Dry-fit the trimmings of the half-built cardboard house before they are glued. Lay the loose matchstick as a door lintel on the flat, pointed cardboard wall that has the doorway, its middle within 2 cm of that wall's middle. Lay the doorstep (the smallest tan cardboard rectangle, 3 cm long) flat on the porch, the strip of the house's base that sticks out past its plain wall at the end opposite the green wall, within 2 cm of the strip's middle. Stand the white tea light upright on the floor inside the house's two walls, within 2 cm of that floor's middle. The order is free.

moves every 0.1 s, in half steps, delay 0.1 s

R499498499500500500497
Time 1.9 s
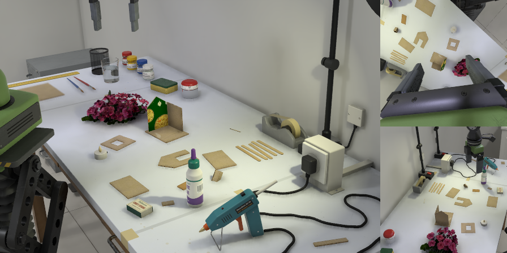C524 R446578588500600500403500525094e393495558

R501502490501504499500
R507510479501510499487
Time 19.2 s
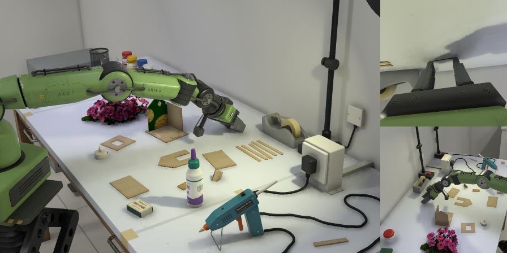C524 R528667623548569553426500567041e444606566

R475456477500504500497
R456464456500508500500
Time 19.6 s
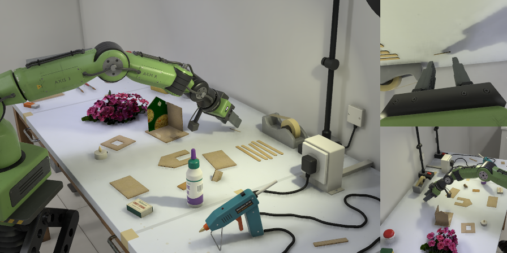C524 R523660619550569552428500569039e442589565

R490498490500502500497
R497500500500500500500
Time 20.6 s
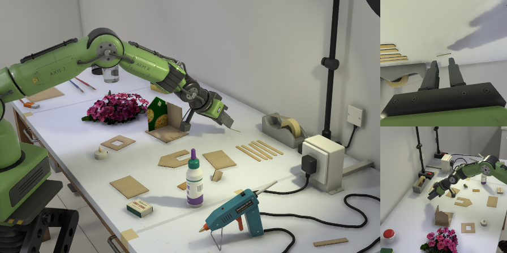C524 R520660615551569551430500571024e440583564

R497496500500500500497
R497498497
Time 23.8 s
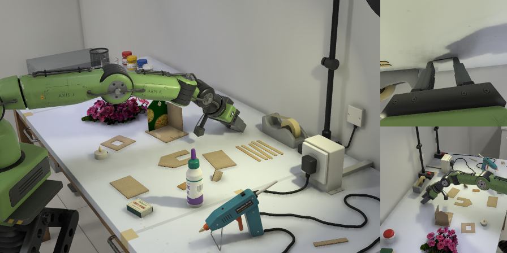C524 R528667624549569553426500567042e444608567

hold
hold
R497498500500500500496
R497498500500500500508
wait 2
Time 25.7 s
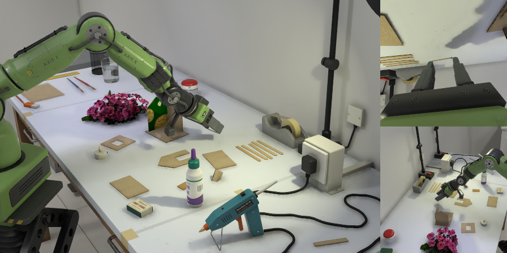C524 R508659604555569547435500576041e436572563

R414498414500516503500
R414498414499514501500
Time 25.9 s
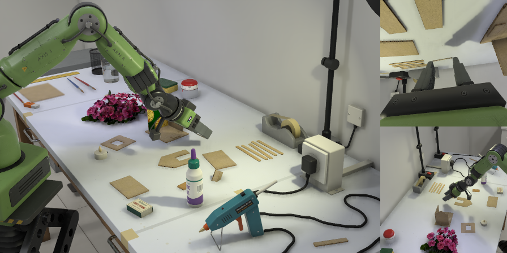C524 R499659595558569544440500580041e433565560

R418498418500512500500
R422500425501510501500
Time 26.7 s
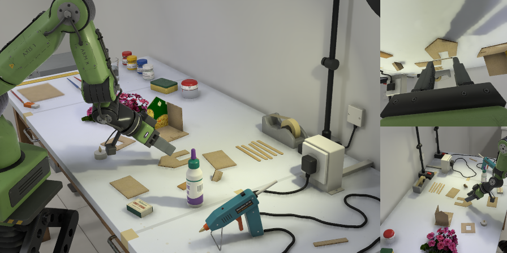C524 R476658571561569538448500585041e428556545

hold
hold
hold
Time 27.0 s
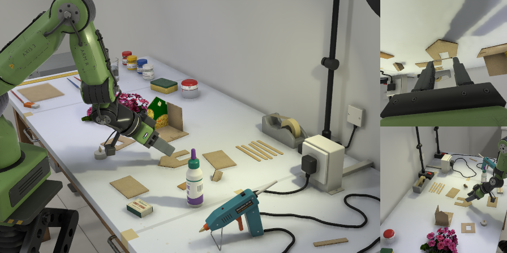C524 R476658571561569538448500585041e429556544

hold
hold
R499500499
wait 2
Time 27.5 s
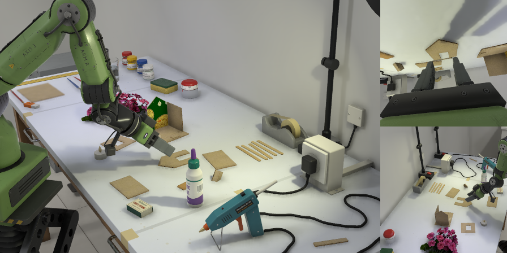C524 R476659571561569538448500585041e429556544

R508504506
R518512513
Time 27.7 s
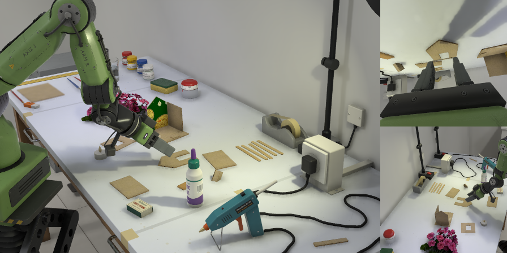C524 R476659571561569538448500585041e429556544

R524520518
R527520518499502499500
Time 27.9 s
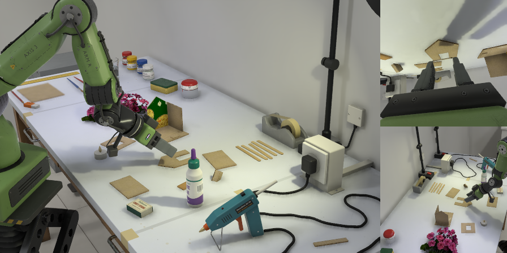C524 R478660572561569538448500585041e430558546

R518518513
R508514506
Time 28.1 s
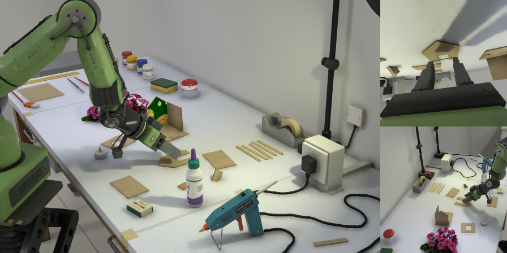C524 R480662574561569538448500585041e432560548

R501512501
R500508500
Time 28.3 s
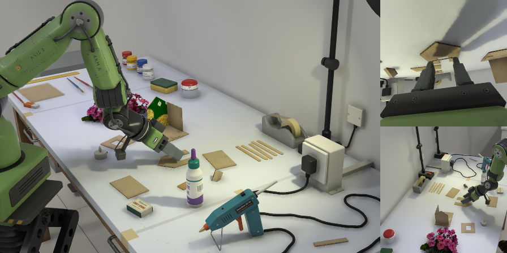C524 R482665575562569537448500586041e433562550

hold
hold
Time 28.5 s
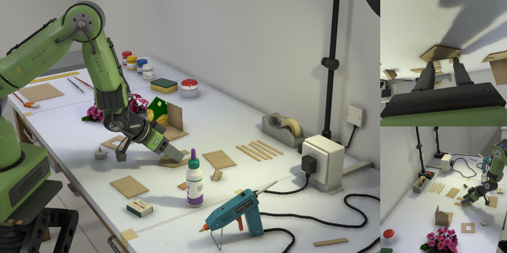C524 R482666575562569537448500586041e433563550

R499498499
hold
R499498499500500500510
hold
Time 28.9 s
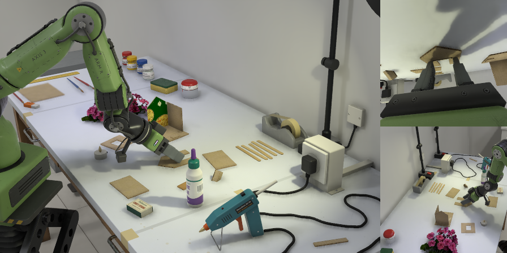C524 R482666575562569537448500586041e434563550

hold
hold
hold
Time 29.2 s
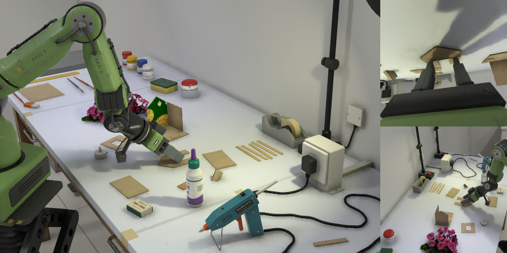C524 R482666575562569537448500586042e434563550

hold
hold
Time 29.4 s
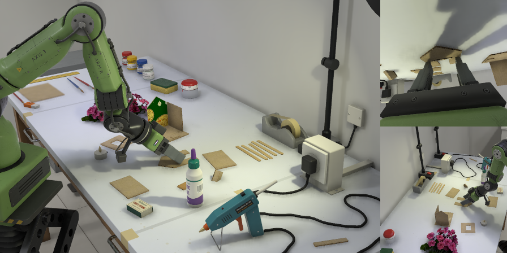C524 R482666575562569537448500586051e434563550

hold
R497484500500500503500
R493472501497500508500
R482470504492502520500
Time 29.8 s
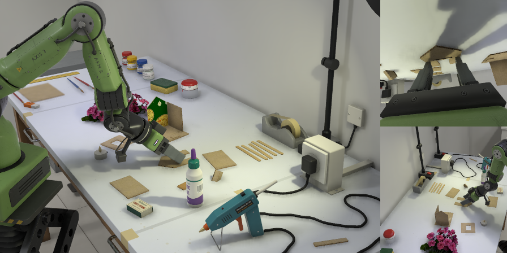C524 R482665575561570537448500586051e433562550

R470476507486504531500
R462482510482508544500
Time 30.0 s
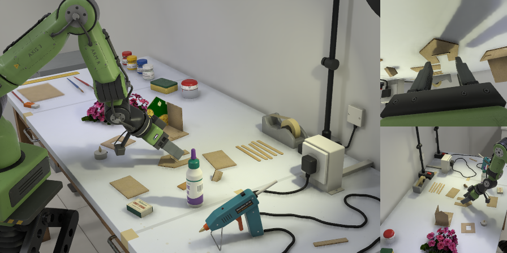C524 R480662576557574535449499586051e429557552

R453486510479510552503
R450488510476510555500
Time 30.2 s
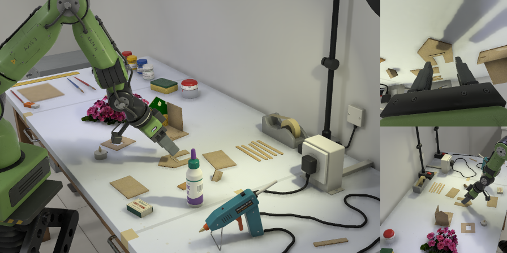C524 R476660577546584529451497587051e423552556

R450490510475508557500
R450490510475508557500
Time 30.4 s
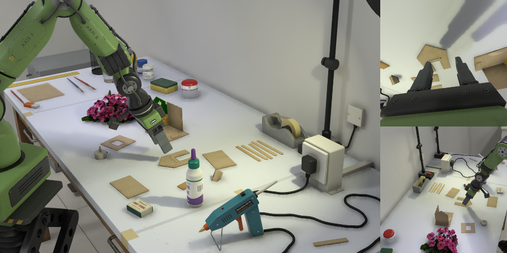C524 R471659578529594520455495589051e420550560

R449490511476508558500
R449490511476508558500
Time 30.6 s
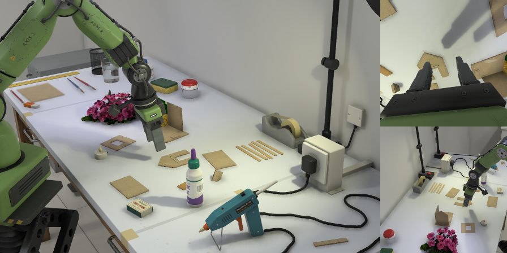C524 R466658579510599510459495591054e420551563

R449490511476508558500
R446492511476508558500
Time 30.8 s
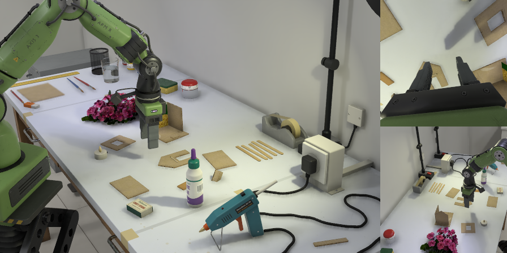C524 R461657580490599502463495593054e422554565

R445492510476508558503
R441492511477508554500
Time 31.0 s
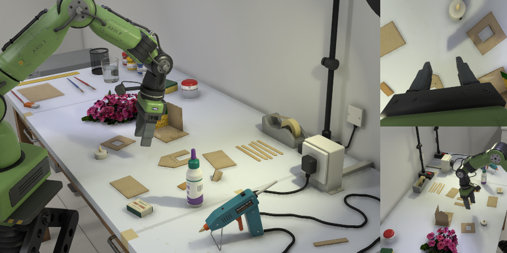C524 R456656581470595494467496594054e427560566

R435492514480506548500
R431494516486504537500
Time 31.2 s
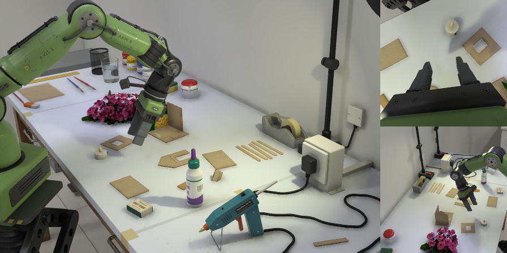C524 R450655583452587487470498595054e431566567

R432496514492504523500
R448496510497502511500
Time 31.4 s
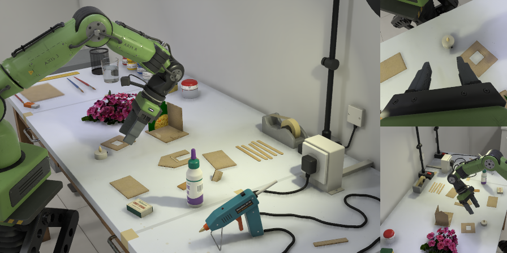C524 R443655584440578483472500596057e433570568

R467498507
R486498503
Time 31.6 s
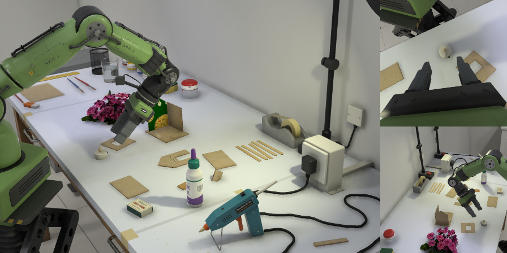C524 R437655585436575482473500596057e433570568

hold
R499498499500500500500
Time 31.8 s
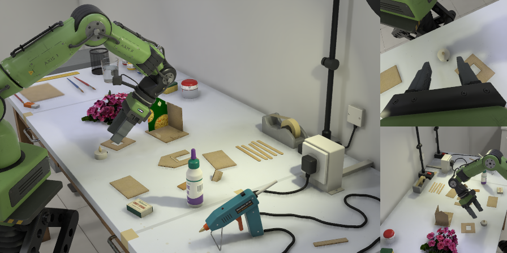C524 R435655586436575482473500596057e433569568

hold
R497500497500500500497
R487510496
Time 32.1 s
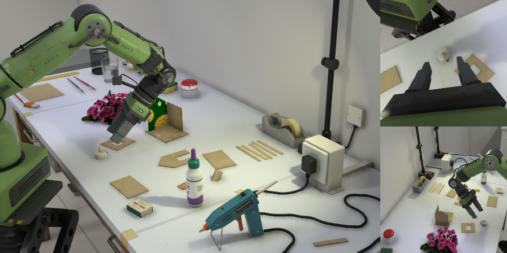C524 R435655586436574482473500596057e433569568

R477522494
R469530491
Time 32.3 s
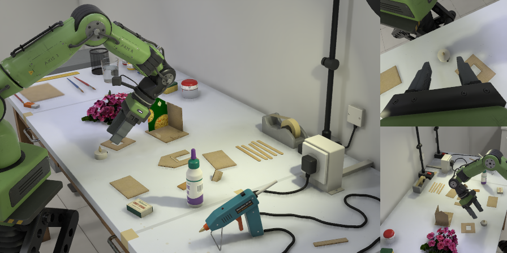C524 R435656586436574482473500596057e433569568

R467532490500500500497
R472528492
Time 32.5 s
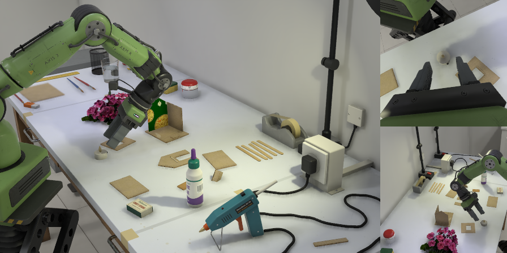C524 R432659585436574482473500596054e432569569

R476524493500500500497
R480518494
